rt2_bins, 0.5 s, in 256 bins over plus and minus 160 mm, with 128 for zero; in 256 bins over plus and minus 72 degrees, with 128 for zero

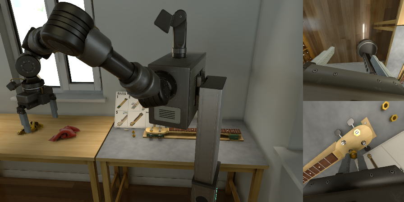R 328 -415 932, 0 0 -100, 100 -9 0, 21. L 418 476 1332, 0 0 -100, 0 -100 0, 110. Base. Camera -229 969 1692, 37 -85 -38, -92 -39 -2

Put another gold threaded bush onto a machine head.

0 115 118 118 128 128 152 255 128 128 128 128 128 128 0 128 128 128
